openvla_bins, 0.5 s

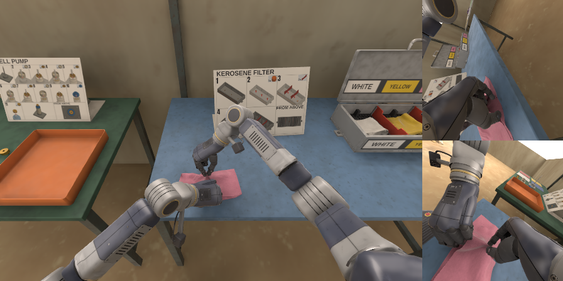R -19 116 668, 2 81 58, -99 9 -9, 0, tips 14 36 125, 17 50 125, 6 45 63, -11 43 56, -22 42 51. L -9 199 642, -6 29 95, -99 8 -8, 17, tips 15 -25 124, 15 -69 125, 7 -44 74, -10 -40 66, -22 -39 60. Base. Head 0 45. Camera 616, 0 -70 -71

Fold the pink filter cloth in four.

128 128 128 128 128 128 0 128 128 128 128 128 128 128 128 128 128 128 128 128 128 128 128 129 135 128 128 128 46 128 128 128 128 128 128 128 128 128 128 128 128 128 128 128 128 128 128 128 128
